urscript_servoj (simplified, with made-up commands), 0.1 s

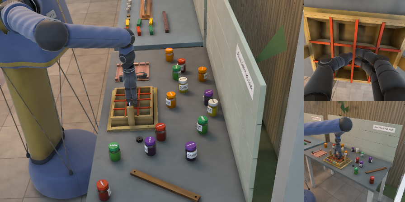R joints 106 44 -124 122 -63 0 -123, 620 -227 62, -1 5 -100, 30 -95 -5, 0, tips 0 -14 176, 15 9 176, -15 8 177. Torso joints 695. Base. Camera 1214 -1734 1185, -25 78 -58, 96 27 -6
servoj([1.8555, 0.7729, -2.1572, 2.1279, -1.0964, -0.0004, -2.1535])
rq_move(255)
set_thumb([0.000, -0.014, 0.176])
set_index([0.015, 0.009, 0.176])
set_middle([-0.015, 0.008, 0.177])
set_torso([0.695])
set_base([0.000, 0.000, 0.0000])

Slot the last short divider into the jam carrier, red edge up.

servoj([1.8487, 0.7715, -2.1591, 2.1241, -1.0927, -0.0061, -2.1570])
set_thumb([0.000, 0.002, 0.168])
set_index([0.015, -0.003, 0.171])
set_middle([-0.015, -0.005, 0.170])
